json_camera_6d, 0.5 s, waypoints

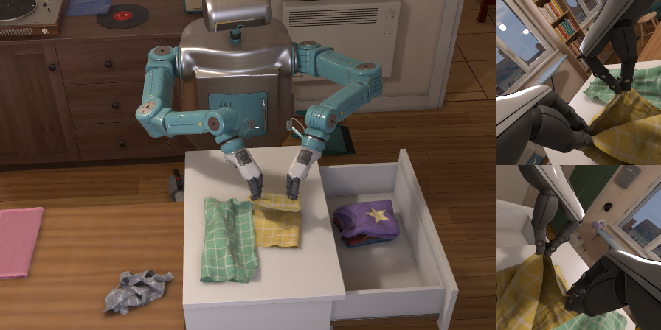R 21 79 1880, 16 79 59, 45 47 -76, 0, tips 15 38 126, 22 50 126, 4 50 126. L 123 80 1874, -12 81 58, 37 -51 78, 0, tips 15 -38 125, 21 -50 125, 4 -49 126. Base. Camera 1600, -2 -76 -65
{"right": {"position": [0.021, 0.079, 1.880], "rotation": [0.879, -0.386, 0.280, 0.449, 0.472, -0.759], "gripper": 0.000, "thumb": [0.015, 0.038, 0.126], "index": [0.022, 0.050, 0.126], "middle": [0.004, 0.050, 0.126]}, "left": {"position": [0.123, 0.080, 1.874], "rotation": [-0.921, -0.308, 0.239, 0.371, -0.506, 0.779], "gripper": 0.000, "thumb": [0.015, -0.038, 0.125], "index": [0.021, -0.050, 0.125], "middle": [0.004, -0.049, 0.126]}, "base": [0.000, 0.000, 0.000]}

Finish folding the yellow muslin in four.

{"right": {"position": [0.019, 0.104, 1.874], "rotation": [0.880, -0.383, 0.282, 0.448, 0.468, -0.762], "gripper": 0.000, "thumb": [0.015, 0.048, 0.123], "index": [0.021, 0.044, 0.123], "middle": [0.004, 0.048, 0.124]}, "left": {"position": [0.123, 0.106, 1.867], "rotation": [-0.922, -0.304, 0.240, 0.369, -0.505, 0.780], "gripper": 0.000, "thumb": [0.015, -0.047, 0.123], "index": [0.021, -0.044, 0.124], "middle": [0.005, -0.046, 0.124]}, "base": [0.001, 0.000, 0.000]}
